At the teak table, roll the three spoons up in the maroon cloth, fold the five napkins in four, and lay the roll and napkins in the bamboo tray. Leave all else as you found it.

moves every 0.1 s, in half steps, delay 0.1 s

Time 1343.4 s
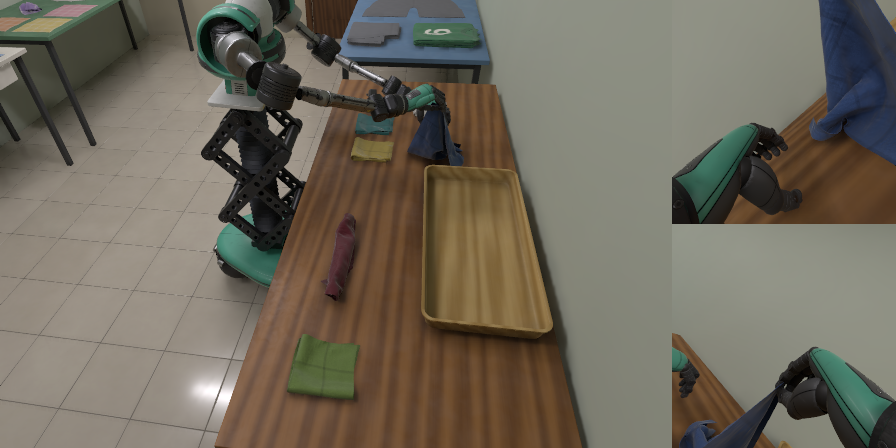C542 R573669577569567528562426525000t514546621i520555625m504552623r488551622l472552609e461620516 L586714625543588482418547534059t515490624i521416625m504416625r487416622l473414609e485668701

hold
hold
hold
hold
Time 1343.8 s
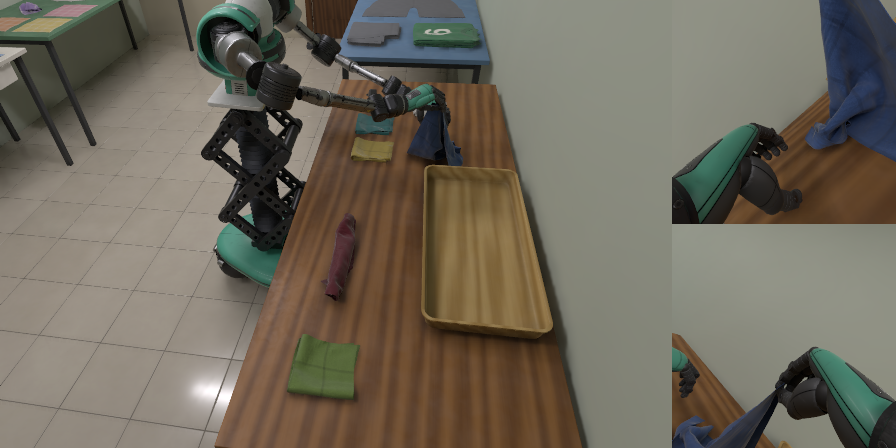C542 R573669577569567528562426525000t514546621i520555625m504552623r488551622l472552609e461620516 L586714625543588482418547534059t515490624i521416625m504416625r487416622l473414609e485668701

hold
hold
hold
hold
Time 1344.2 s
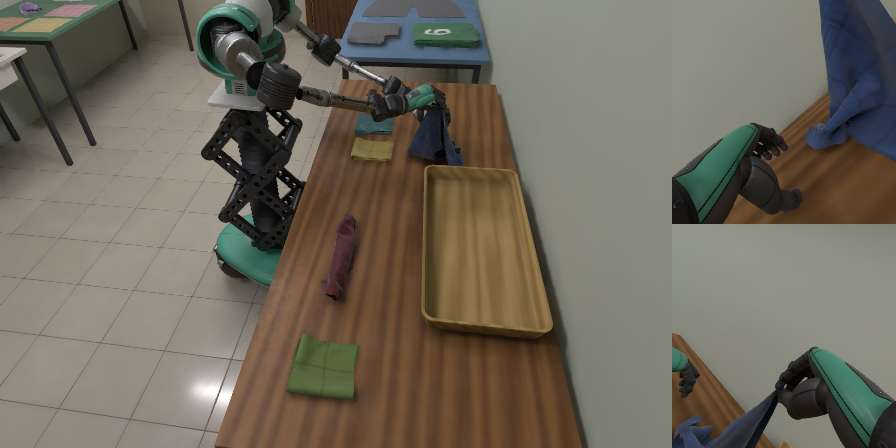C542 R573669577569567528562426525000t514546621i520555625m504552623r488551622l472552609e461620516 L586714625543588482418547534059t515490624i521416625m504416625r487416622l473414609e485668701

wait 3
R499498503
R496496509500496500500
R491490525500490500500
R483484541500482500500
R477478555500478500500e495510498
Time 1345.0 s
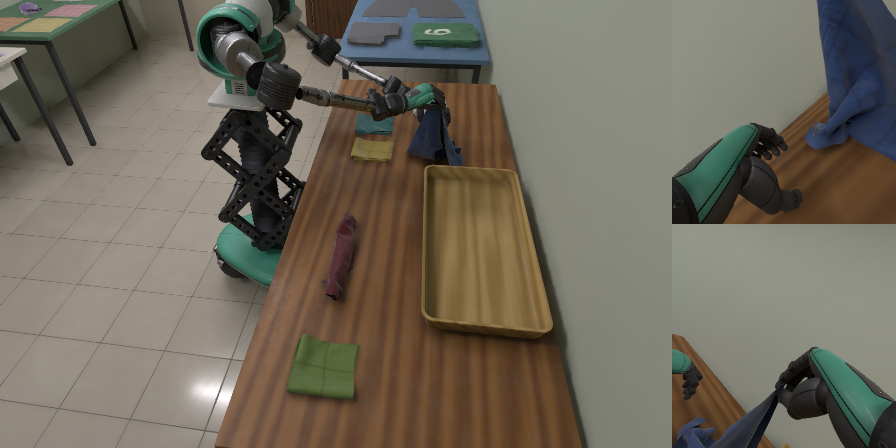C542 R572669579568567530561426527000t514546621i520555625m504552623r488551622l472552609e461620516 L586714625543588482418547534059t515490624i521416625m504416625r487416622l473414609e485668701

R469476561498474501500e488518495
R464476561500474500500e486524494
R465476550501476502500e484534495
R470478538501482502500e482542496
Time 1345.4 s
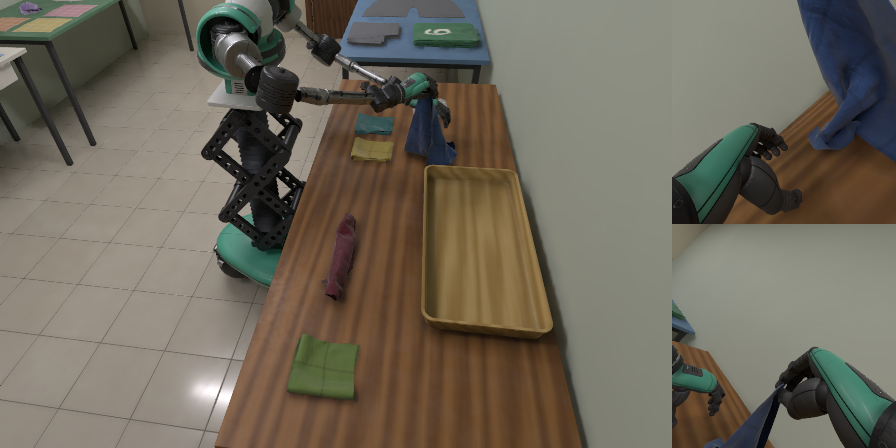C542 R566664591562567540556426537000t514546621i520555625m504552623r488551622l472552609e459623516 L586714625543588482418547534059t515490624i521416625m504416625r487416622l473414609e485668700

R477482525500488500500e480544497
R481486519500492500500e481540499
R485482510e484530499
R489482506
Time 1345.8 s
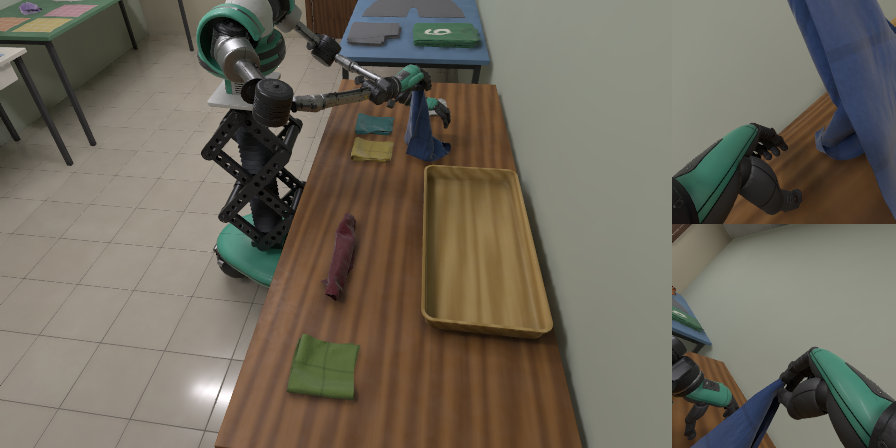C542 R561661596557568546553427543000t514546621i520555625m504552623r488551622l472552609e455632515 L586714625543589482418547534059t515490624i521416625m504416625r487416622l473414609e485668701

R492482497498502501500e487516498
R495480491499506503500e486516498
R501476481501512502500e485514497
R505472475500516500500e487508496
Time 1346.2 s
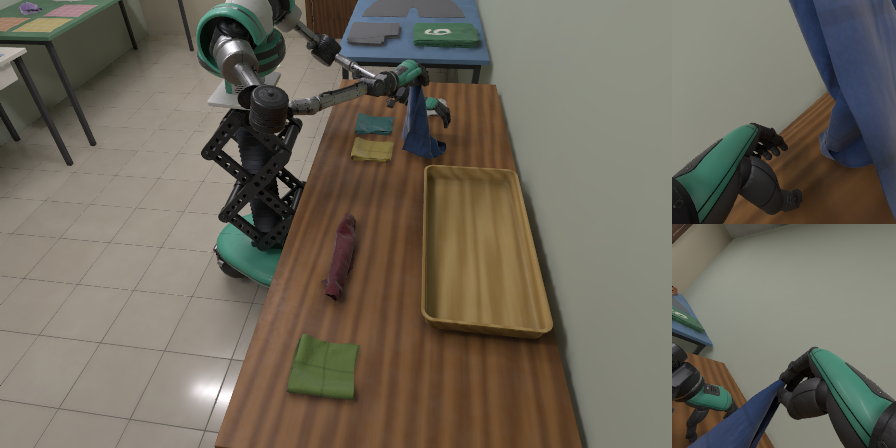C542 R560657596557569544554428543000t514546621i520555625m504552623r488551622l472552609e453635515 L586714625543588482418547534059t515490624i521416625m504416625r487416622l473414609e485668700

R510468468500518500500e488504495
R514462461500522500500e488498495
R513462460500522500500e490494494
R512462462500522500500e493490495
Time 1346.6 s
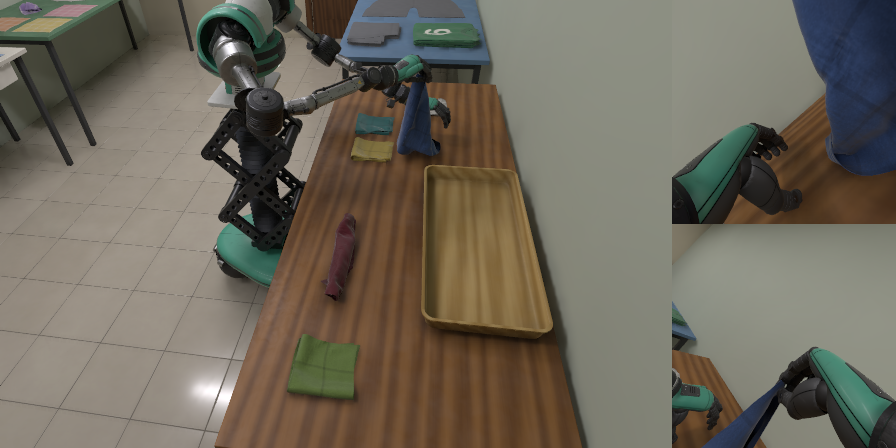C542 R562651589562569537559428535000t514546621i520555625m504552623r488551622l472552609e450636514 L586714625543588482418547534059t515490624i521416625m504416625r487416622l473414609e485668700

R508472471500516500500
R505484484
hold
hold
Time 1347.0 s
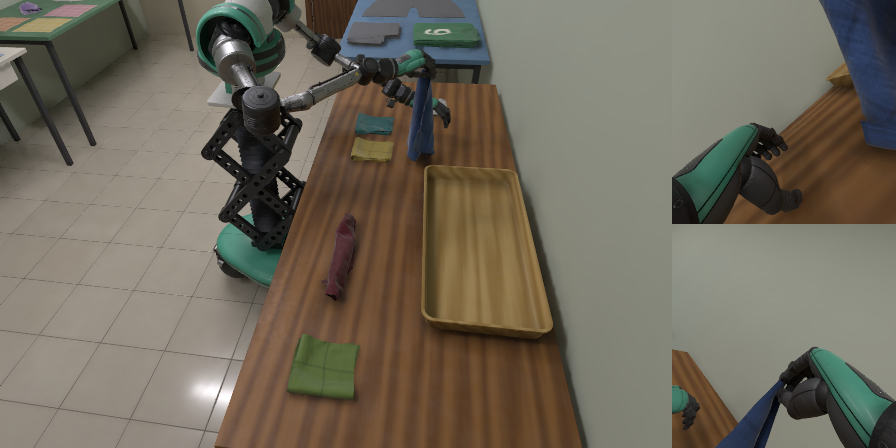C542 R564645583566569530563428528000t514546621i520555625m504552623r488551622l472552609e449635513 L586714625543588482418547534059t515490624i521416625m504416625r487416622l473414609e485668700

hold
hold
R498498501498502501500
hold
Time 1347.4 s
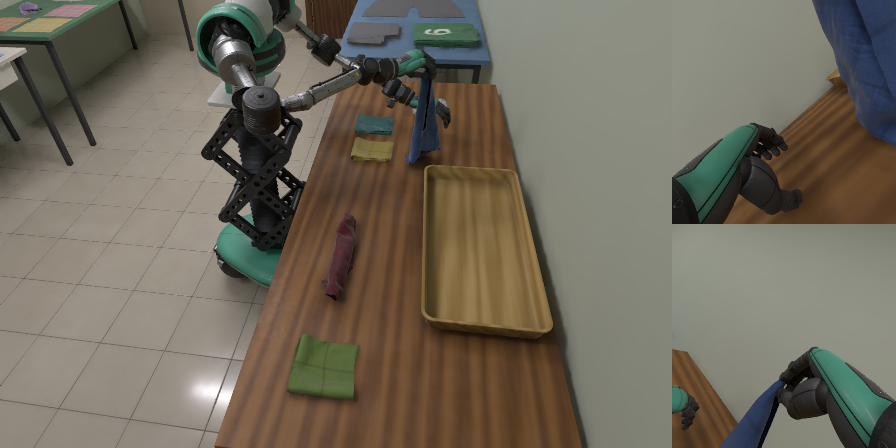C542 R564645583566569530563428529000t514546621i520555625m504552623r488551622l472552609e449635513 L586714625543588482418547534059t515490624i521416625m504416625r487416622l473414609e485668700

R500498500500500500500
hold
hold
hold
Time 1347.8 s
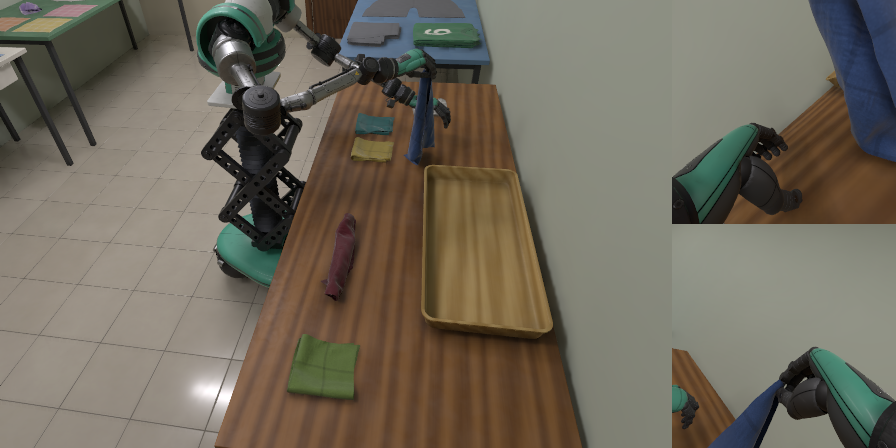C542 R564645583566569529563428529000t514546621i520555625m504552623r488551622l472552609e449635513 L586714625543588482418547534059t515490624i521416625m504416625r487416622l473414609e485668700

hold
hold
hold
hold
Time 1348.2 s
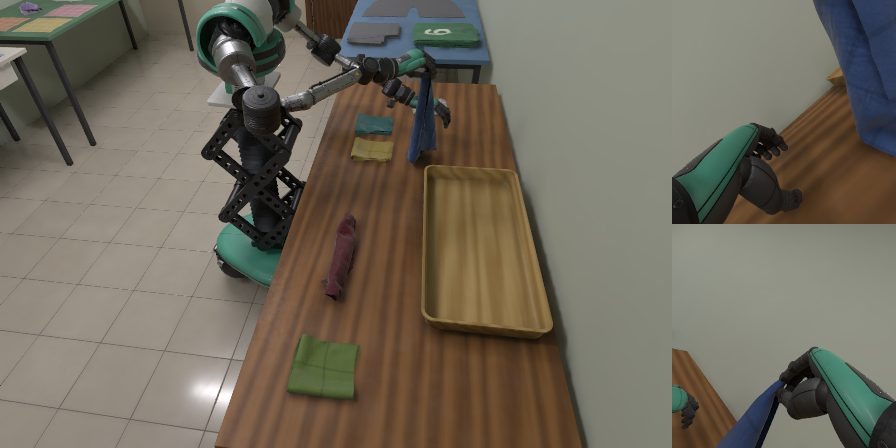C542 R564645583566569529563428529000t514546621i520555625m504552623r488551622l472552609e449635513 L586714625543588482418547534059t515490624i521416625m504416625r487416622l473414609e485668700

hold
hold
hold
hold
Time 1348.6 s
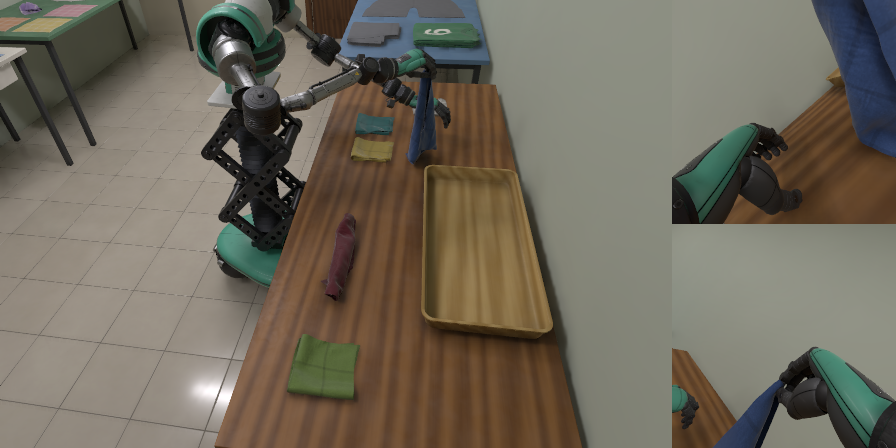C542 R564645583566569529563428529000t514546621i520555625m504552623r488551622l472552609e449635513 L586714625543588482418547534059t515490624i521416625m504416625r487416622l473414609e485668700

hold
hold
hold
hold
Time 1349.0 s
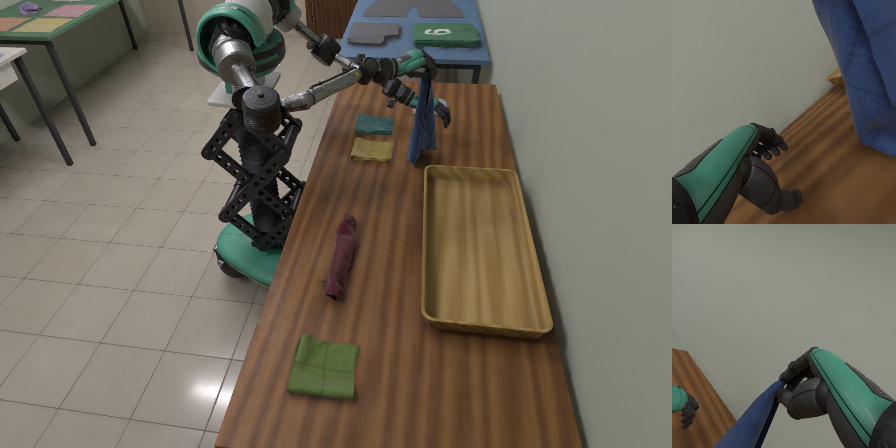C542 R564645583566569529563428529000t514546621i520555625m504552623r488551622l472552609e449635513 L586714625543588482418547534059t515490624i521416625m504416625r487416622l473414609e485668700

hold
hold
hold
hold
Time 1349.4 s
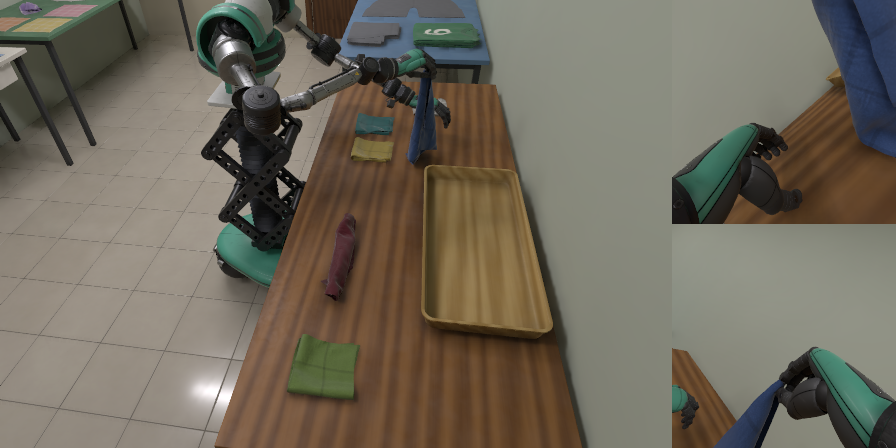C542 R564645583566569529563428529000t514546621i520555625m504552623r488551622l472552609e449635513 L586714625543588482418547534059t515490624i521416625m504416625r487416622l473414609e485668700

hold
hold
hold
hold
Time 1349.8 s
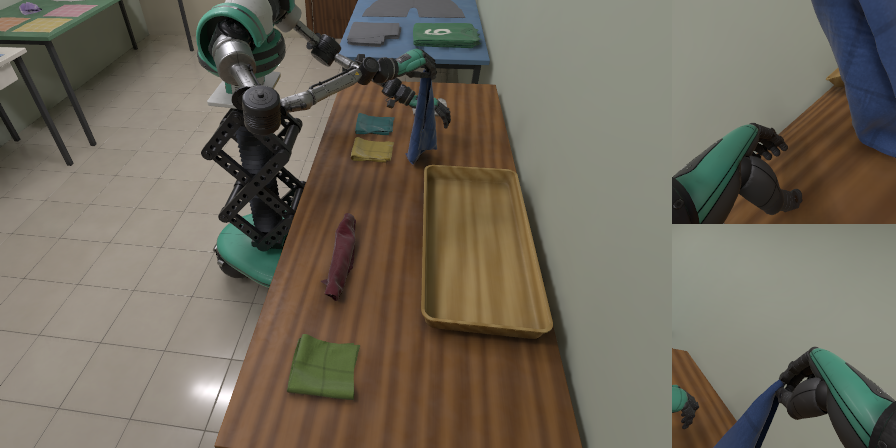C542 R564645583566569530563428529000t514546621i520555625m504552623r488551622l472552609e449635513 L586714625543588482418547534059t515490624i521416625m504416625r487416622l473414609e485668700

hold
L497496499498502501500t500499500i499501500r500501500l500501500
L496494497496502505500t501494500i499503500m500502500r500502500l500502500
L494488497491502509500t500498500i500502500
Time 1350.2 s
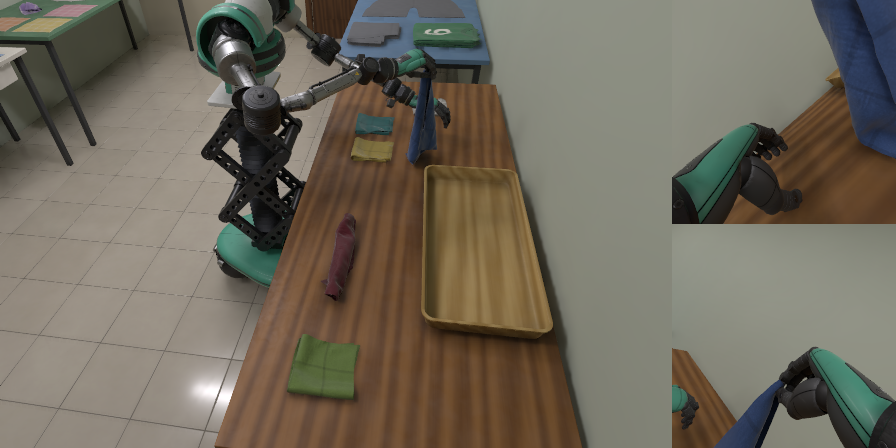C542 R564645583566569530563428529000t514546621i520555625m504552623r488551622l472552609e449635513 L586714625542589481418546534058t515490624i521417625m504416625r487416622l473415609e485668701

L493484495486502512500t500495500i500503500r500503500l500502500
L489480492483502516500t500501500i500501500m500502500r500502500
L486480491481504519500t500499500i500502500m500502500r500502500l500502500e517476525
L484478490480504522500t500497500i500502500
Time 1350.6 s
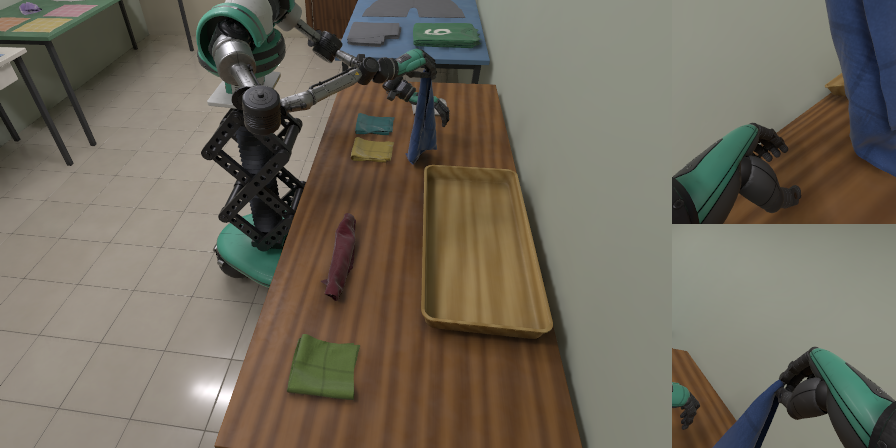C542 R564645583566569530563428529000t514546621i520555625m504552623r488551622l472552609e449635513 L584711623534590472415542531052t515486624i521420625m504419625r487419622l473417609e486666703

L485476490476504524500t500499500m500502500r500502500
L483476484474504525500t500496500i500502500
L482478487474504525500t499500500m500502500r500502500l500502500
L481480485476504524500t500496500i500502500
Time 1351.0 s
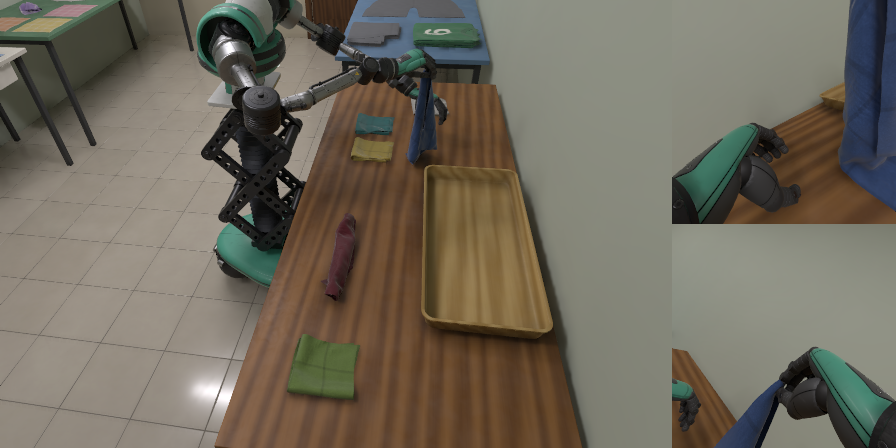C542 R564645583566569529563428529000t514546621i520555625m504552623r488551622l472552609e449635513 L580706620519588457409533527047t515483624i521422625m504421625r487421622l473418609e490661708

L484484486478504523500t500501500m500502500r500502500
L485488485480504522500t501500500
L485492485481504519500r500502500l500502500
L485496485484504517500i500501500m500501500
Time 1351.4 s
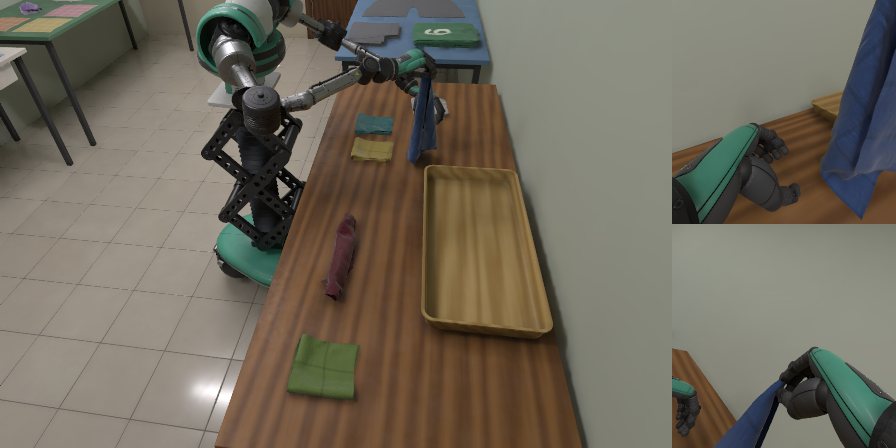C542 R564645583566569529563428529000t514546621i520555625m504552623r488551622l472552609e449635513 L576703617504582443406522525045t515483624i521423625m504423625r487422622l473420609e492657710

L484500483484504517500t500499500i500502500m500502500
L485500481483502516500t500496500i500502500r500501500
L483502477483502516500t500498500m500502500r500502500l500501500
L483502475485502515500t500496500i500502500
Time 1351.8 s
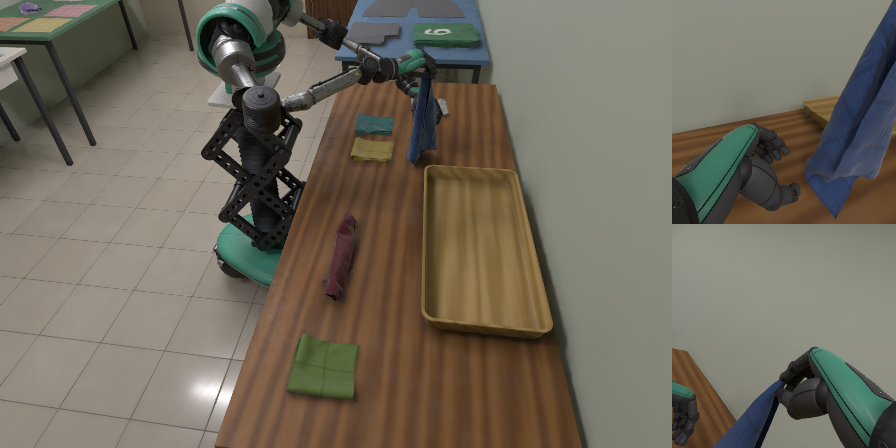C542 R564645583566569529563428529000t514546621i520555625m504552623r488551622l472552609e449635513 L573703613494575434404515525042t516481624i521425625m504425625r487424622l472422609e493656709

L484500474485504515500t500492498i500505499m500503499l500502500
L484500474485502515500t500498500i500501500m500501500r500501500
L485502476485502515500t499501500r500501500l500502500
L485502476487502514500i500499501
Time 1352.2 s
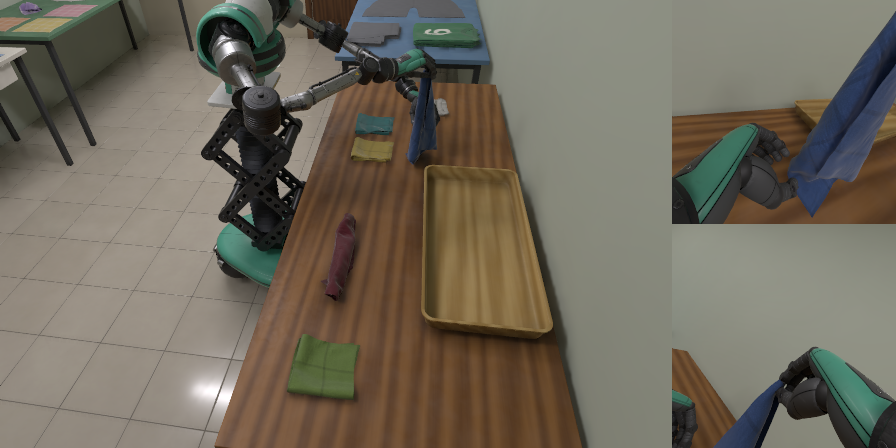C542 R564645583566569529563428529000t514546621i520555625m504552623r488551622l472552609e449635513 L569703607486567427404507526034t516476624i521428625m504427625r487425622l472424609e492658707

L488502477489502513500r500502500l500502500
L490500481489502510500t500496500i500502500m500501500
L492500484493502508500t500499500m500502500r500502500
L493502490496500505500t500497500i500504500
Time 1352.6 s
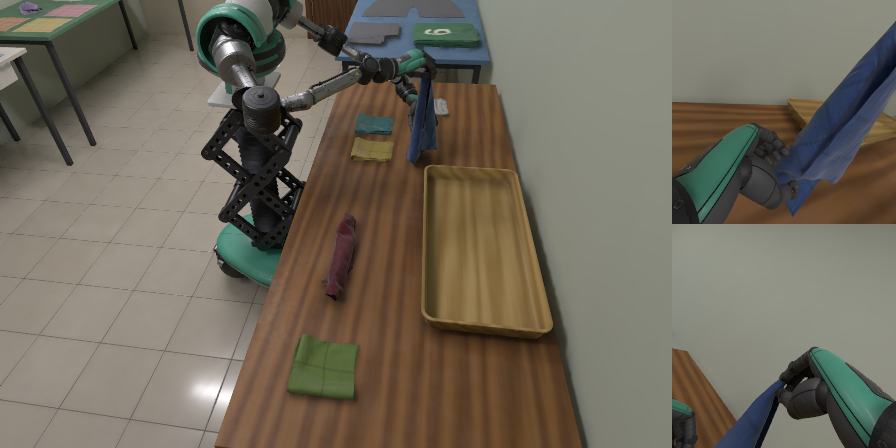C542 R564645583566569529563428529000t514546621i520555625m504552623r488551622l472552609e449635513 L567703603479559422404502527035t515477624i521428626m504427625r487427622l472425609e492660703

L494500492496500505500t500501500i500501500
hold
L499498498
Li500499500
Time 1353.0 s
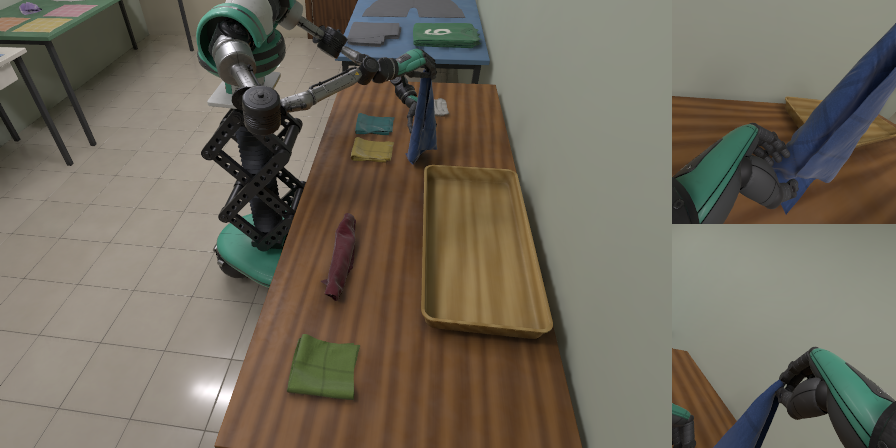C542 R564645583566569529563428529000t514546621i520555625m504552623r488551622l472552609e449635513 L566703601477557421404500527034t515477624i521429626m504428625r487428622l472426609e491661702

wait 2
L496500493500502500500m500501500l500501500
L493500483i500501500
L492498475500504500500e507494487
L492498475r500501500l500501500
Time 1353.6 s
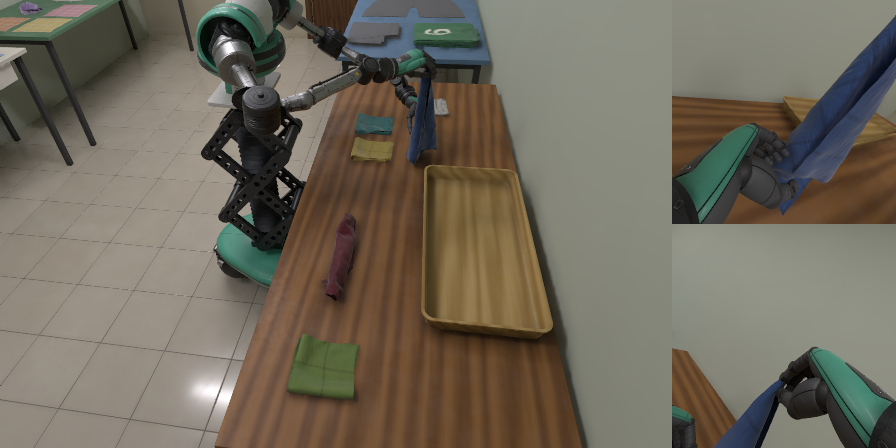C542 R564645583566569529563428529000t514546621i520555625m504552623r488551622l472552609e449635513 L565703599477557421404500528034t515477624i521429626m504429625r487428622l472426609e491661701

L491498478500504500500t500499500
L491500478t500498500i500501500m500502500r500502500l500502500
L492498480500504500500t500497500i500503500m500501500r500506500l500506500
L492498480t500499500i500502500m500502500r500502500l500502500
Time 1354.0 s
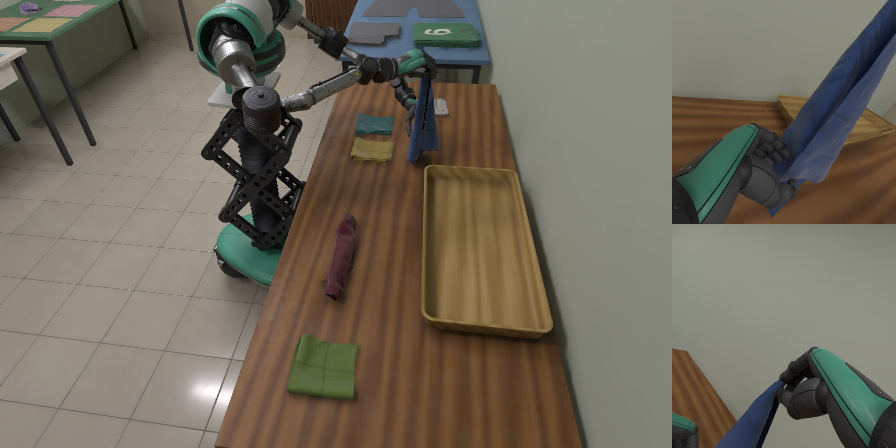C542 R564645583566569529563428529000t514546621i520555625m504552623r488551622l472552609e449635513 L563703595475557422405500530031t515476624i521430626m504430625r487430622l472428609e493660698

L491498482500504500500t500497500i500503500r500504500l500504500
L492500484t501492499i500505499m500503500r500504500l500504500
L492500484500504500500t500499500i500502500m500501500r500501500l500501500
L492500484i500499500m500501500r500498500l500498500
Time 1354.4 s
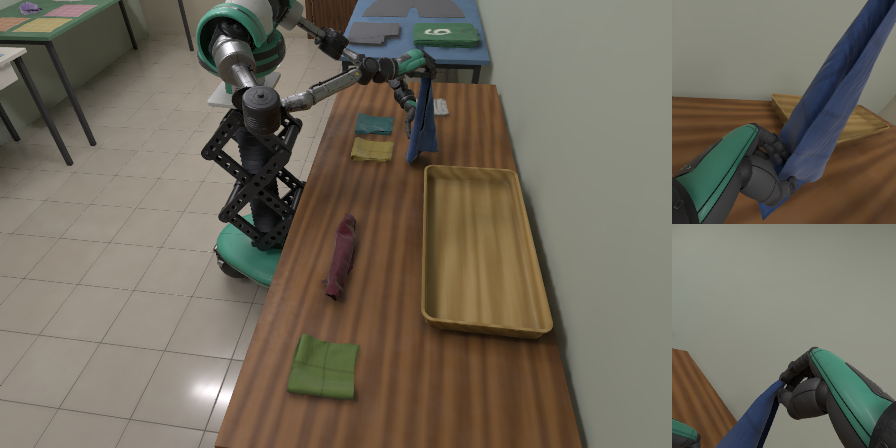C542 R564645583566569529563428529000t514546621i520555625m504552623r488551622l472552609e449635513 L562703591473557423406500533023t516471624i521435625m504432625r487435622l472433609e493661696

L494498489
hold
hold
Lt500498500i500502500m500502500r500502500l500502500
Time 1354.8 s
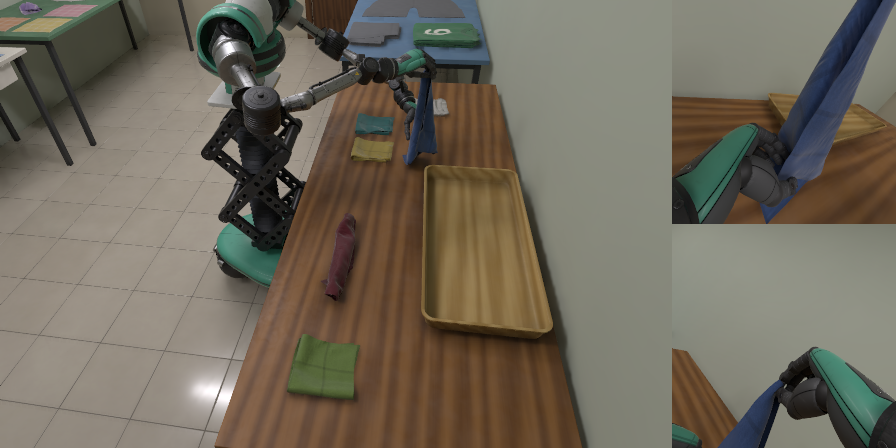C542 R564645583566569530563428529000t514546621i520555625m504552623r488551622l472552609e449635513 L561703589472557423406500534026t515474624i521433625m504433625r487432622l472431609e493661694

Lt500495499i500503499r500506500l500506500
Lt500499500i500502500r500502500l500502500
Lt500495499i500503499m500501499r500504500l501504500
Lt501490498i500506499m500503499r500503500l501503500
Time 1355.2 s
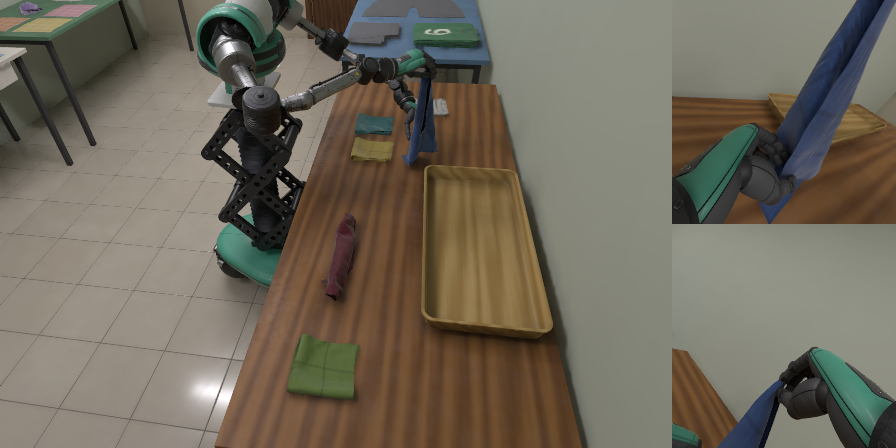C542 R564645583566569530563428529000t514546621i520555625m504552623r488551622l472552609e449635513 L561703589472557423406500534021t515471624i521435625m504434625r487436622l472434609e493661694

Lt500499500i500502500m500502500r500501500l501500500
Lt500497500i500502500r500503500l500502500
Lt501491497i500505498m500504499r500503500l500503500
Lt502482494i500510497m500506498
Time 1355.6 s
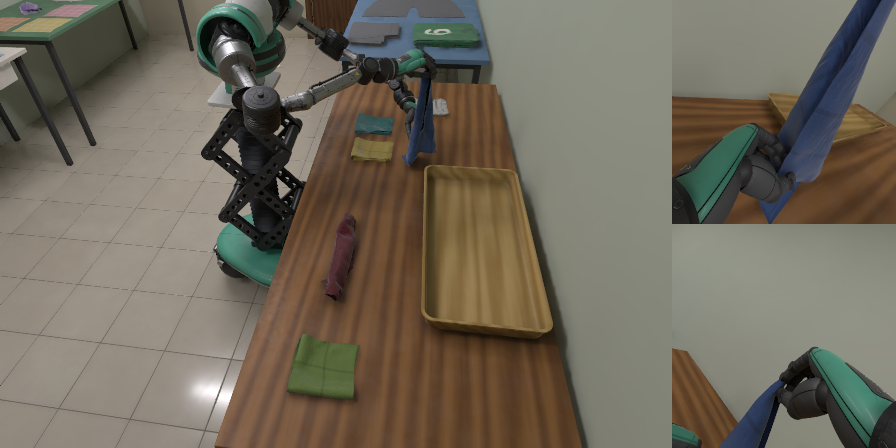C542 R564645583566569529563428529000t514546621i520555625m504552623r488551622l472552609e449635513 L561703589472557423406500534014t515466623i521439625m504437625r487439622l473436609e493661694

Lt502484494r500503500l500503500
Lm500504499l500502500
Lt501491497i499507498r500502500l500502500
Lm500502500r500502500l500502500
Lt501491497i499509498m500502500r500502500l500502500
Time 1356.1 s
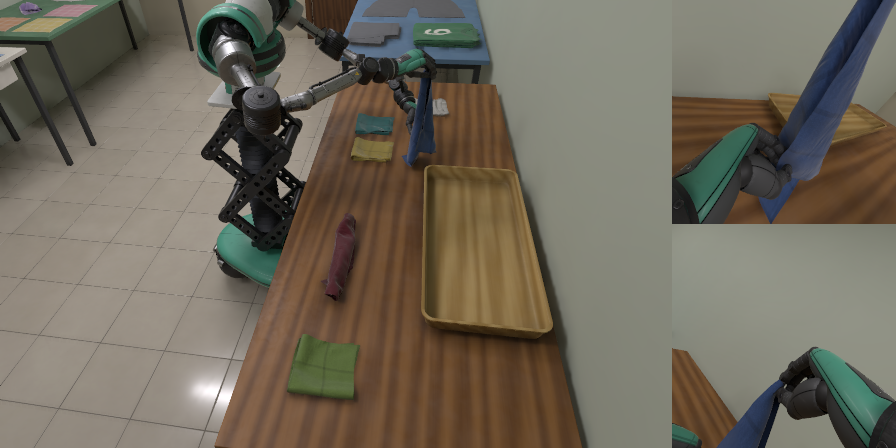C542 R564645583566569529563428529000t514546621i520555625m504552623r488551622l472552609e449635513 L561703589472557423406500534000t516455620i521443624m504443623r487443622l473441609e493661694

Lt501490496i500510497m500503500r500502500l500502500
Lr500502500l500502500
Lt501489495i500511496m500503499r500503500l500503500
Lt501488495
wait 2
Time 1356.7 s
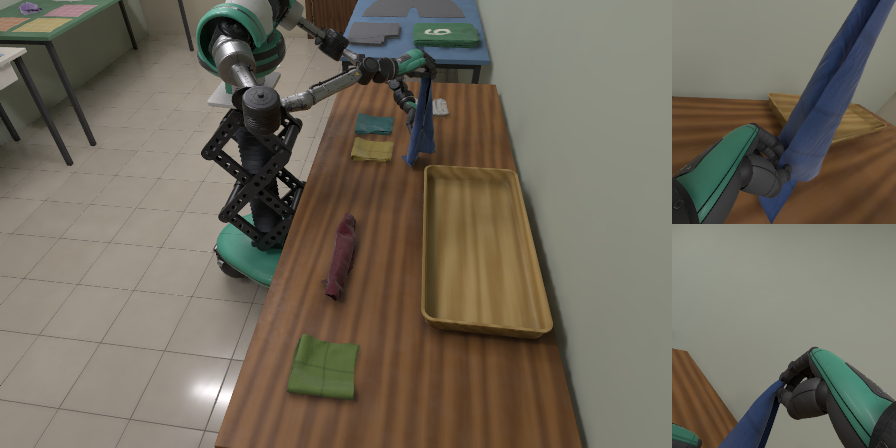C542 R564645583566569529563428529000t514546621i520555625m504552623r488551622l472552609e449635513 L561703589472557423406500534000t516455621i522443625m504445623r487447622l472445609e493661694

Lm501503499
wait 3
L501498502501500497500
R498498501500502500500 L501496506
L501494515503498496500
R499498503500504500500 L503492523503496496500
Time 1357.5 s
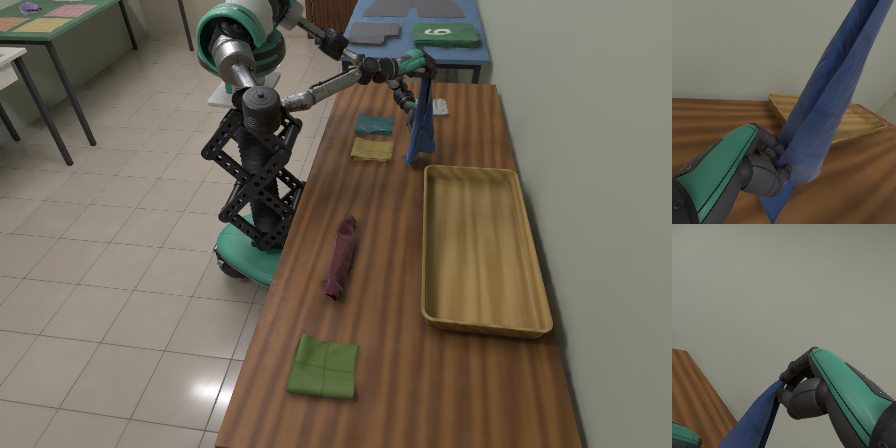C542 R564645583566569529563428528000t514546621i520555625m504552623r488551622l472552609e449635513 L561703590473558423406501534000t516455621i522443625m505445623r487447622l472445609e493661695

R501498502500506500500 L504490529504496495500
R501498502500506500500 L504488534504496495500
R501496502500506500500 L503484537505496493500
R499498503500506500500 L504484538505494493500
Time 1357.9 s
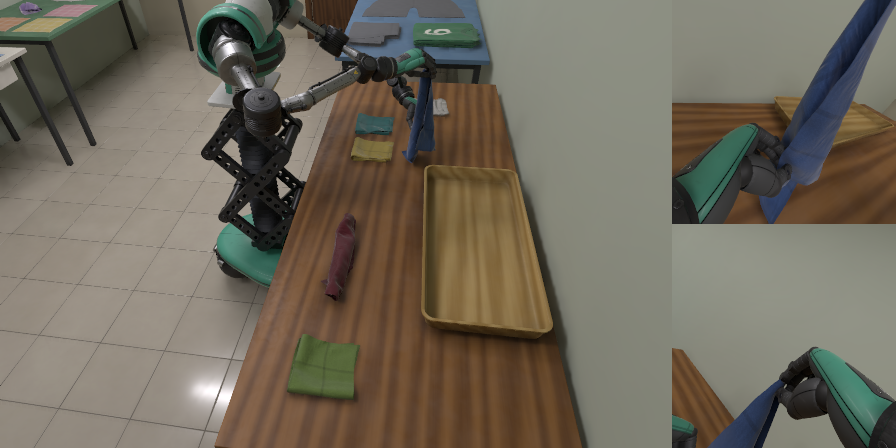C542 R564645583567569527564428526000t515547621i520555625m504552623r488551622l472552609e449636513 L562701595477561424405502531000t516455621i522443625m505445623r487447622l472445609e493659701

R499496503500508500500 L506482542505494493500e500482543
R501496502500508500500 L506482542507494492500
R501496502500508500500 L506480542506492490500
R501498502500508500500 L505480540506492490500
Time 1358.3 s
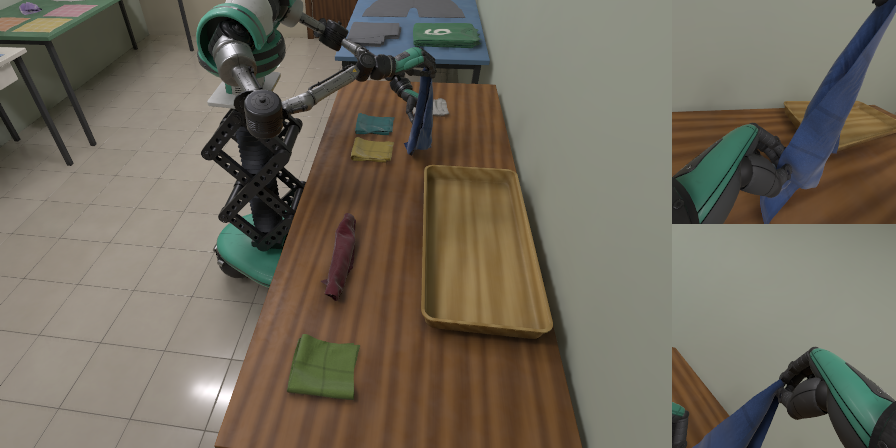C542 R564644583568569524566428523000t515547621i520555625m504552623r488551622l472552609e450638514 L563698604483565426404506527000t516455621i522443625m505445623r487447622l472445609e493656709

R499496503500508500500 L504480538507494492500
R499496503498508501500 L505480536507494492500
R501498502498508501500 L503480532507494492500
R501498502500506500500 L502478530508492489500
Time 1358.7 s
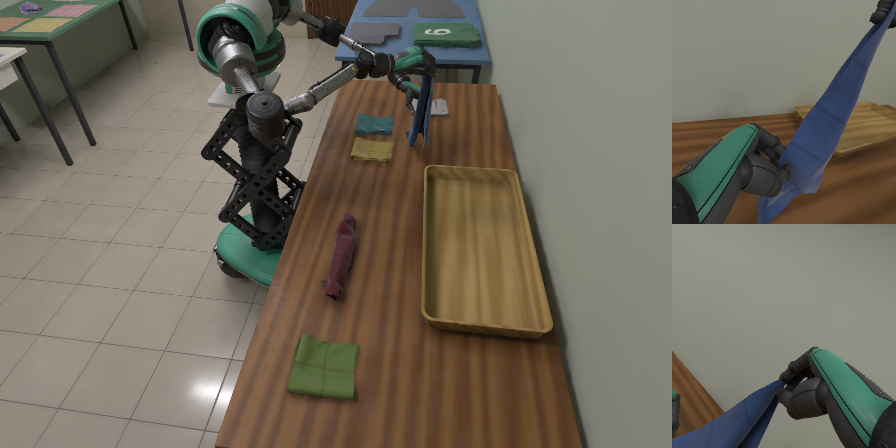C542 R564644584569570520567428520000t515547621i520556625m504552623r488551622l472552609e451640515 L565694612491569428403511523000t516455621i522443625m505446623r487447622l472445609e490655716

R501498502500506500500 L504476529510492488500
R501496502500508500500 L504474529509492486500
R501496502500508500500 L504472529509492486500
R501498502501508502500 L504470529510492485500
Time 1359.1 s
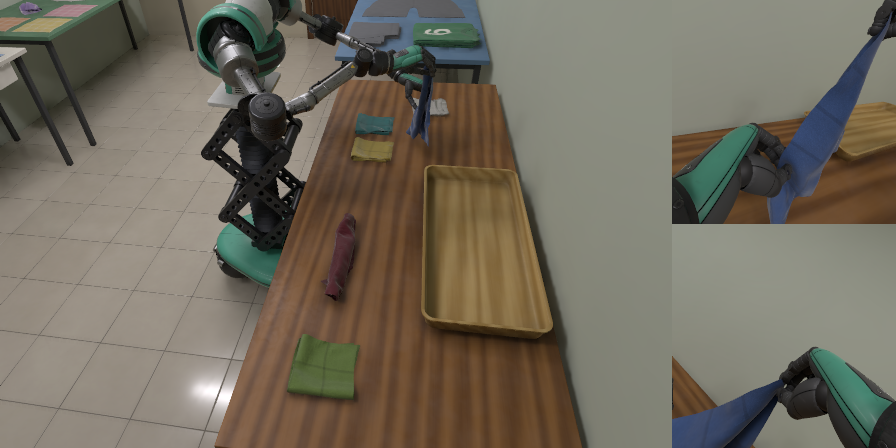C542 R565643584570570516568428517000t515547621i520556625m504552623r488551622l472552609e452641516 L566690618501574432403518518000t516455621i522443625m505446623r487447622l472445609e487656721

R501496502501508502500 L506468529510490485500
R501496502500508500500 L505466527510490485500
R501496502498506501500 L505466527510490484500
R501498502498506501500 L505466527511492483500
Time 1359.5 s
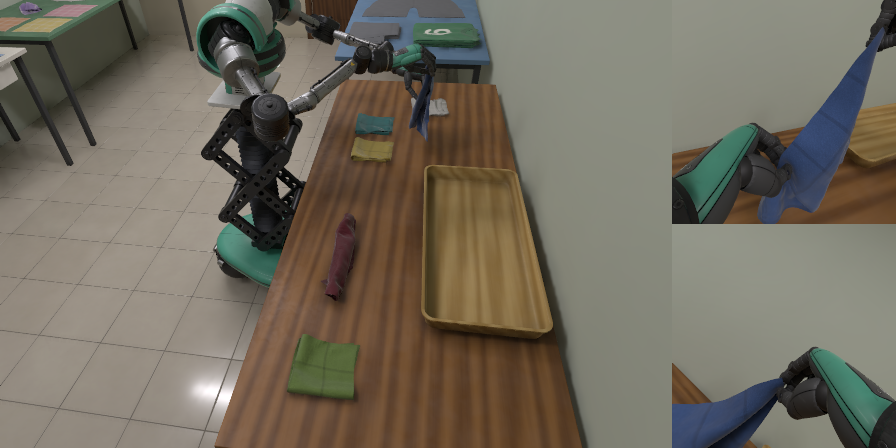C542 R565643584570570513569429512000t515547621i520556625m504552623r488551622l472552609e453643518 L567684624513577438405527513000t516455621i522443625m505446623r487447622l472445609e484656724

R501498502500508500500 L506466524511492483500
R501498502500508500500 L505464522512492485500e497492511
R502498504500506500500 L504466521510490485500e497492511
R503498501500506500500 L505464518510492484500
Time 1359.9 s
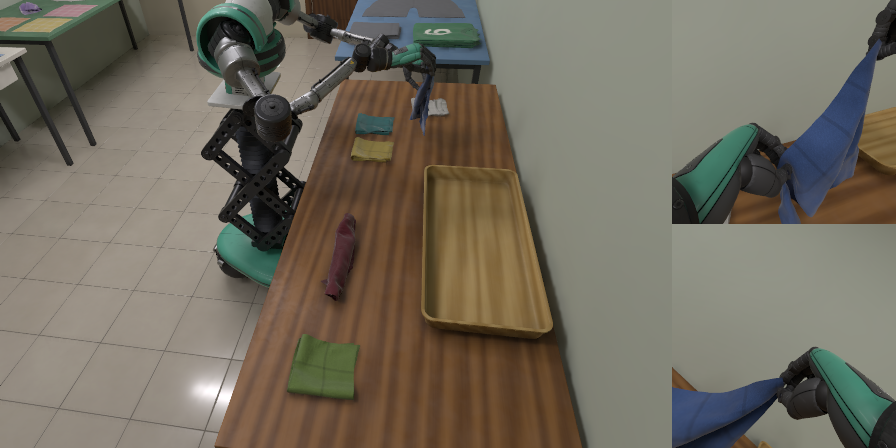C542 R565643584570571509570429509000t515547621i520556625m504552623r488551622l472552609e455644519 L569677629526580445407537510000t516455621i522443625m505446623r487447622l472445609e483656727

R501502502500508500500 L504464516510492484500
R501500502500508500500i500488495 L504460516510492484500
R501500502500508500500 L505456518510492484500
R501502502500508500500 L507454517511492483500
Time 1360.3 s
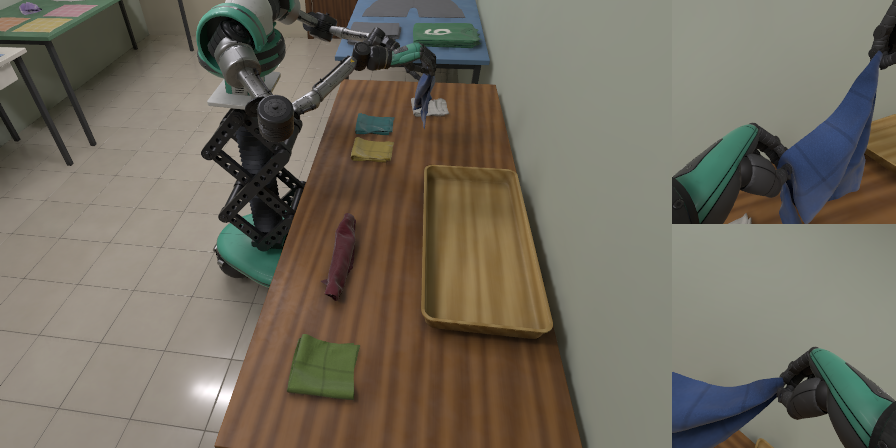C542 R566643584570571506570429506000t515547621i521556625m504552623r488551622l472552609e456645521 L570670633538580453412546508000t516455621i522443625m505446623r487447622l472445609e482655728

R501504502500508500500 L507448514510492481500
R501504502500506500500 L506450512510492481500
R503504501500506500500 L505450513510492481500
R503504501500508500500 L506450512510492481500
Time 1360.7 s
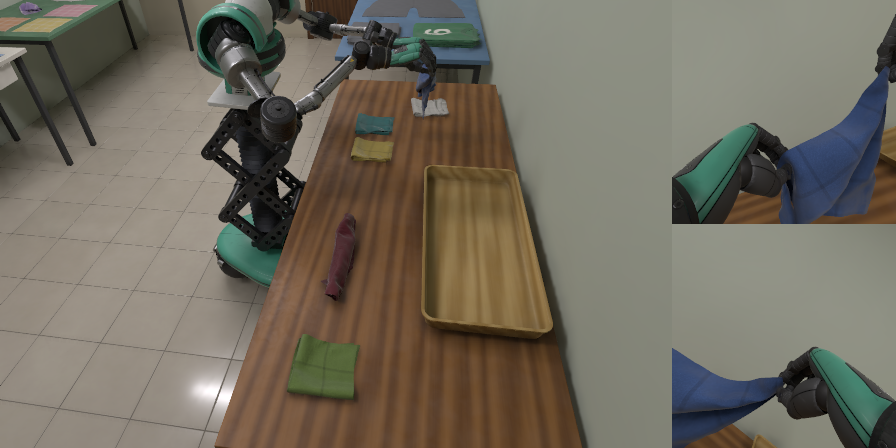C542 R566643584571571502571429502000t515547621i522555625m504552623r488551622l472552609e457646522 L572660637550577461418556506000t516455621i522443625m505446623r487447622l472445609e483654728

R501506502500508500500 L506452511510492481500e510488502
R501506502498506501500e507500505 L506458511510494484500e510488502
R501504502498504501500 L505464509507494487500
R501500502500504500500 L504468507506496490500
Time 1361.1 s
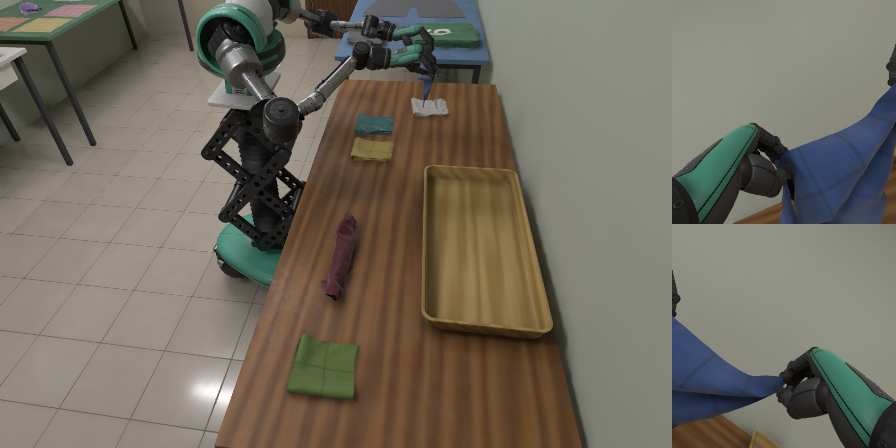C542 R566645585570571499571430499000t516547621i522555625m504552623r488551622l472552609e459648524 L573650639561573469425566507000t516455621i522443625m505446623r487447622l472445609e484652729

R500502500 L502476504504498491500
R500502500500502500500 L502486504503498494500
L501494502
hold
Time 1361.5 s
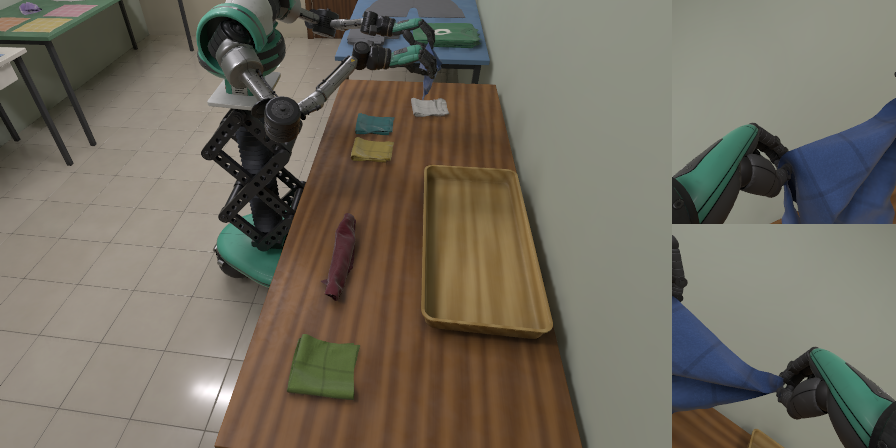C542 R566645585570571497571430498000t516547621i522555625m504552623r488551622l472552609e459648524 L574645641566570473429570507000t516455621i522443625m505446623r487447622l472445609e485651728

hold
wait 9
R500498500
R499498498500498500500 L500498500
R499496498 L501496502502502499500
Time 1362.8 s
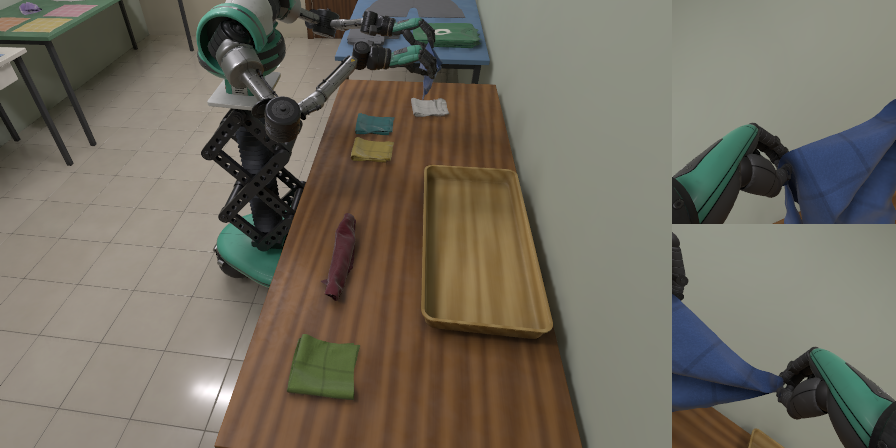C542 R567645585570571497571430498000t516547621i522555625m504552623r488551622l472552609e459648524 L574645641566570473429570507000t516455621i522443625m505446623r487447622l472445609e485651728

R500494496500496500500 L499494503504502500500
R500492496500494500500 L500494504506502499500
R499494494500492500500 L499494503
R497494495500492500500 L500492504504502498500
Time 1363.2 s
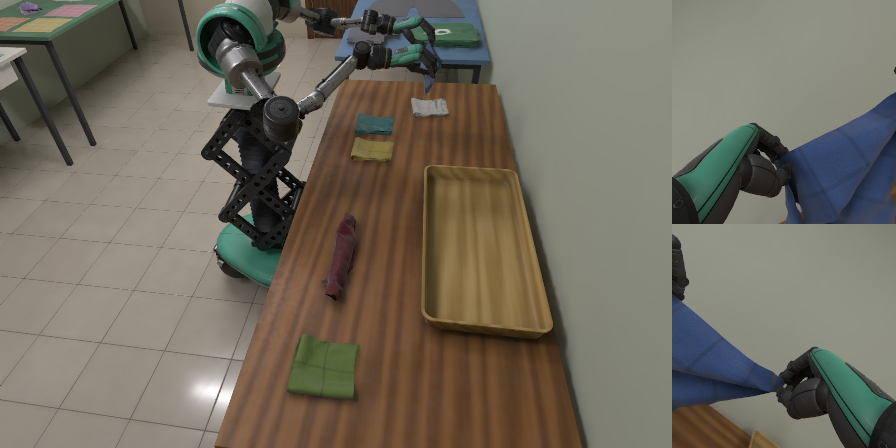C542 R567644584570571500571430500000t515547621i522555625m504552623r488551622l472552609e459647523 L574644641566570475429570510000t516455621i522443625m505446623r487447622l472445609e485650729

R497494495500492500500 L500492504504502498500
R500492496502494499500 L500492504504502498500
R500494496502494499500 L499496503504502500500
R501496497500496500500 L499496503
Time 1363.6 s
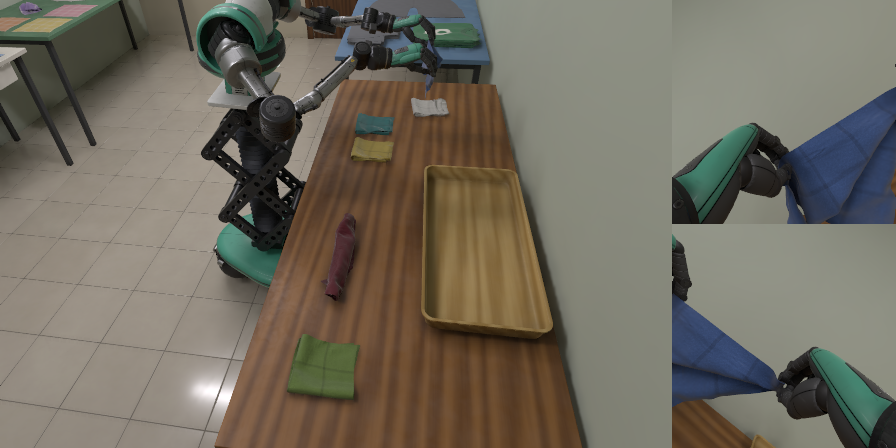C542 R566643583570571504571429503000t515547621i522555625m504552623r488551622l472552609e457645521 L575643642567570475430571513000t516455621i522443625m505446623r487447622l472445609e485649730

L500498500502502499500
R499498498 L500498500
hold
hold
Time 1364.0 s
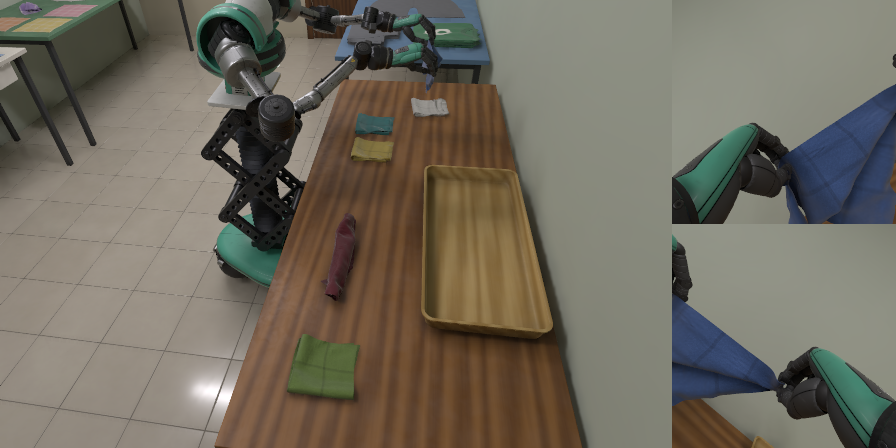C542 R566643583570571504571430505000t515547621i522555625m504552623r488551622l472552609e456645521 L575643642567570476431571514000t516455621i522443625m505446623r487447622l472445609e485648730

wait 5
Li498512496
hold
Lr500501500
Lt502488495m500503499l500501500
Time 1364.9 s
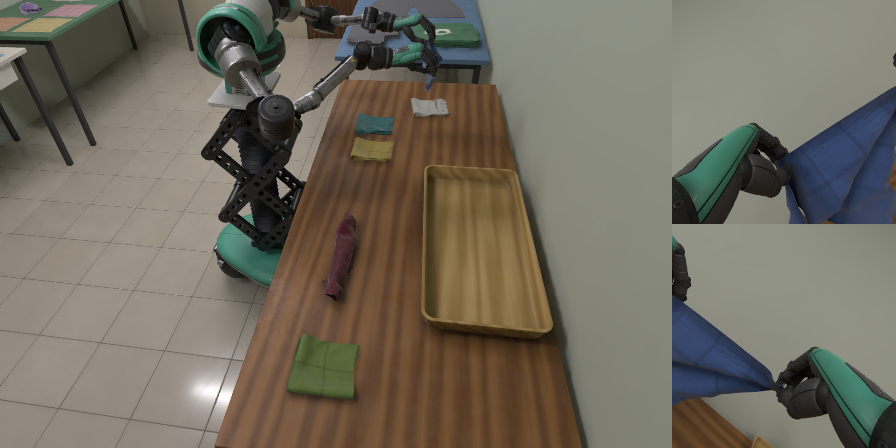C542 R566643583570571504571430505000t515547621i522555625m504552623r488551622l472552609e456644520 L575643642567570476431571514000t515455621i521443625m505446623r487447622l472445609e485648730

hold
Lt502487495
hold
Li500512495m500504499
Li500513495r500501500l500501500
Lt502487494
